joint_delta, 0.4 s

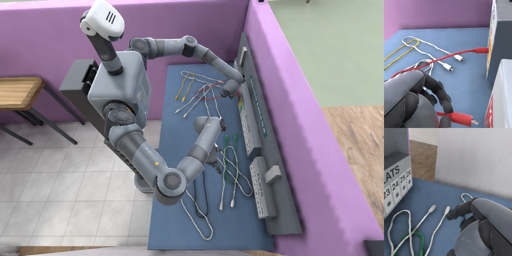R joints 65 67 -78 117 -129 103 -6, 472 -241 142, 41 0 -91, -17 -98 -8, 71, tips 17 -13 122, 29 105 124, 6 44 75, -13 40 66. L joints 63 45 -75 69 -124 94 -5, 600 260 65, 40 8 -91, 58 -80 18, 0, tips 14 -36 107, 24 -52 109, 6 -45 63, -14 -43 56. Torso joints 757. Base. Camera 368 -569 984, -3 53 -85, 100 -1 -4

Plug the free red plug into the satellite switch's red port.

R500500500499500499499501t500500500i500500500m500500500r500500500 L503494501487499498494501t504493497i500508495m500500500r500500500 B500500500
